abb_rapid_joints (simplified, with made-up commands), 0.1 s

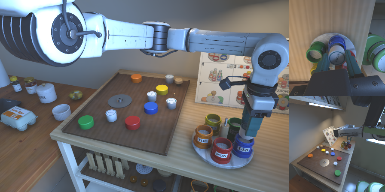R joints 9 73 89 94 -73 -93 -21, 578 -408 118, 0 0 -100, -99 -16 0, 41. Torso joints 506. Base. Camera 51 -287 531, 79 31 -54, 33 -94 -5
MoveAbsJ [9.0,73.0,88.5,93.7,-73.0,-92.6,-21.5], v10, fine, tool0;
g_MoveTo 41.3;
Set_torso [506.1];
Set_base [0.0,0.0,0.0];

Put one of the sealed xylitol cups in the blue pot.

MoveAbsJ [8.9,72.4,88.9,93.5,-72.4,-92.2,-21.4], v30, fine, tool0;
g_MoveTo 35.6;
Set_base [0.2,0.0,0.0];
